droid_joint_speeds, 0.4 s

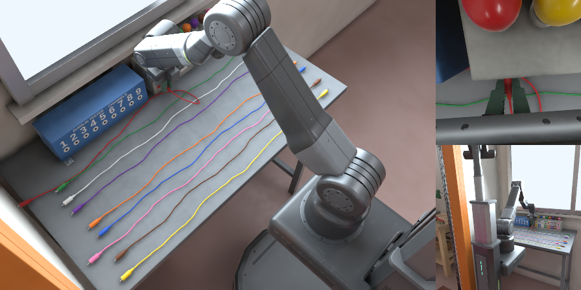R joints -8 55 68 -1 49 8, 692 20 847, 13 0 -99, 1 -100 0, 11. Torso joints 443. Base. Camera -32 518 1847, 38 -38 -84, -71 -71 0

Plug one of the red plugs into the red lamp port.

[0.01, 0.06, -0.13, 0.00, 0.07, -0.01, 1.00, 0.000, 0.000, 0.000, 0.000]
